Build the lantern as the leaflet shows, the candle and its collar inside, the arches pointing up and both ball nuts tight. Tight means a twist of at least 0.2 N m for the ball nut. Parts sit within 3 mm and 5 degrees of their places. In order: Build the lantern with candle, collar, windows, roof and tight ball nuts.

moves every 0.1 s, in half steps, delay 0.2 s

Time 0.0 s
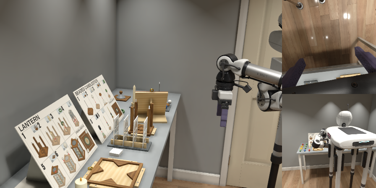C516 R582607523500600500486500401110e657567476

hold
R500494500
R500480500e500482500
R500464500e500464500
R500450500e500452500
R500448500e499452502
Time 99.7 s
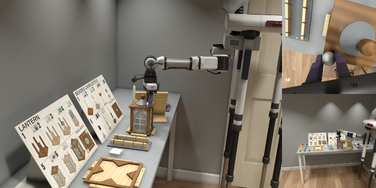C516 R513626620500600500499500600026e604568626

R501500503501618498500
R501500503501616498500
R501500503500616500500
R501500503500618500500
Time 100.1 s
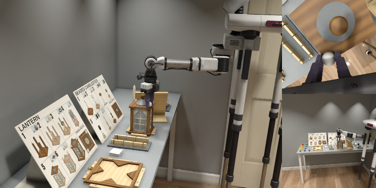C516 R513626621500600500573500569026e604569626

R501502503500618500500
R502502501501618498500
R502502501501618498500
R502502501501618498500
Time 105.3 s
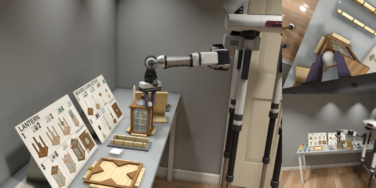C516 R513626621500600500404500471026e604562627

R500500500500620500500
R500500500501620498500
R499500502501618498500
R499502502500618500500
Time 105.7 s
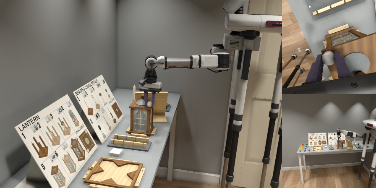C516 R513626621500600500415500552026e604566626

R499502502500618500500
R499502502500618500500
R499502502501618498500
R499502502501620498500
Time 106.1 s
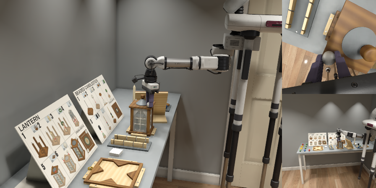C516 R513626620500600500480500598026e604568626

R499502502503620499500
R499502502502618501500
R499502502502618501500
R499502502500618500500
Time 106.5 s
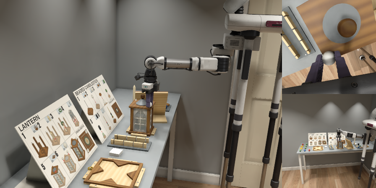C516 R513626620501600500560500580026e604569626

R501502503500618500500
R501502503501618498500
R501502503501620498500
R499502502501620498500
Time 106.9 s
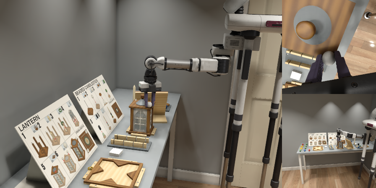C516 R513626620500600500599500510026e604571625

R501502503500618500500
R501502503500618500500
R502502501501618498500
R502502501501612498500
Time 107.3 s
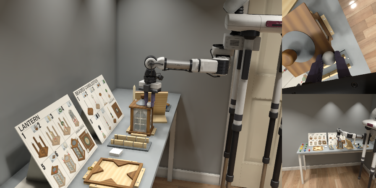C516 R513626620500600499574500433026e604572625

R502502501501572498500
R502502501500530500500
hold
hold
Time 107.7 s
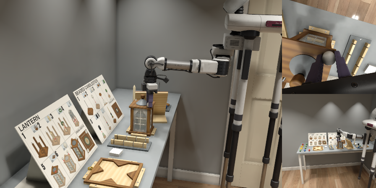C516 R513626620500600500521500402026e604572625

R499502502500500500510
hold
hold
hold
R500500500500492500500
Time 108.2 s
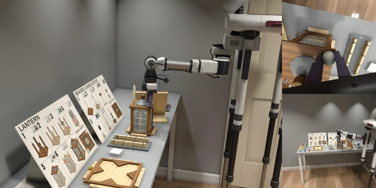C516 R513626621500600500520500402034e604573625

R501498498500452500500
R501498498500410500500e500500500
R500500500500388500500
R500502500500382500500
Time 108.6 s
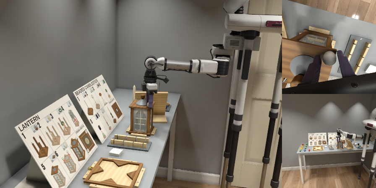C516 R513626621500600500540500408036e604572625

R500500500500382500500
R500500500500382500500
R500500500500382500500
R500500500500382500500
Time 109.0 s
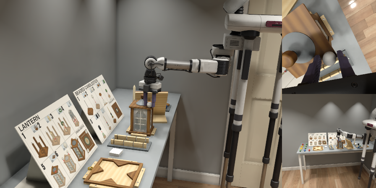C516 R513626621500600500594500467036e604571625

R500498500500382500500
R500498500500382500500
R500500500500380500500
R500502500500380500500e503500499
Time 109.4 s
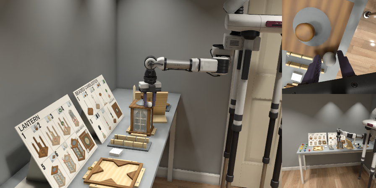C516 R513626621501600500588499547036e604570626

R500500500499382502500
R500500500499382502500
R501500498500382500500
R500500500500382500500
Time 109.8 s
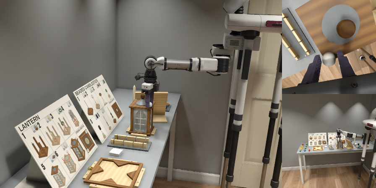C516 R513626621500600500524500597036e604569626

R500500500500382500500
R500500500500382500500
R500500500500382500500
R500500500500382500500
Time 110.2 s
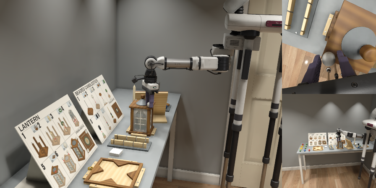C516 R513626621500600500444500583036e604567626

R500500500500382500500
R500500500500382500500
R500498500500382500500
R500500500500382500500
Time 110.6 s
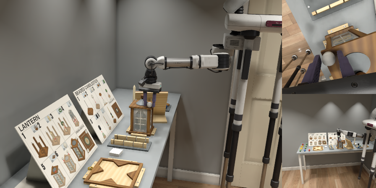C516 R513626620500600500401500515036e604564626

R500500500500382500500
R500500500500382500500
R500500500500380500500e498490503
R500498500500396500487
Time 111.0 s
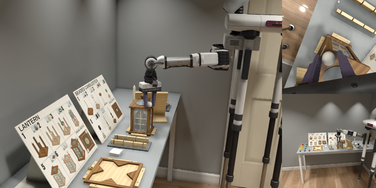C516 R513626621500600500422500437036e604560627

R500500500500474500500
R500500500500560500500
R500502500501608498500
R500502500500618500500
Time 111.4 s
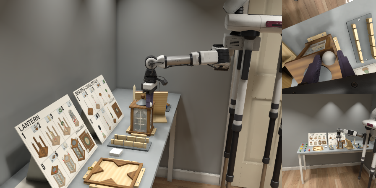C516 R513626621500600500455500411036e604560627

R500500500500618500500
R500500500500618500500
R500500500500618500495
R500500500500618500500
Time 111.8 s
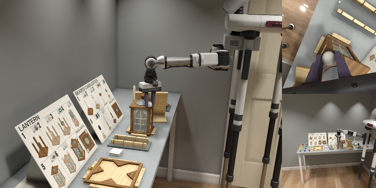C516 R513626621500600500404500472027e604563627

R500500500500618500500
R500500500500618500500
R500500500500620500500
R500500500500620500500
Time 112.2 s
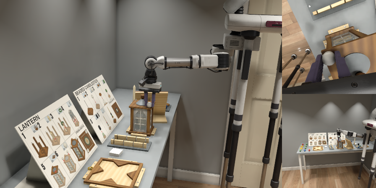C516 R513626621500600500414500551027e604566626

R499500502500618500500
R499500502501618498500
R499500502501618498500
R499502502500618500500
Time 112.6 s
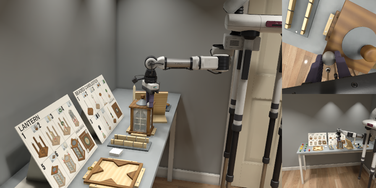C516 R513626620500600500480500598027e604568626

R500502500502618501500
R500502500503620499500
R499502502501620498500
R499502502500618500500
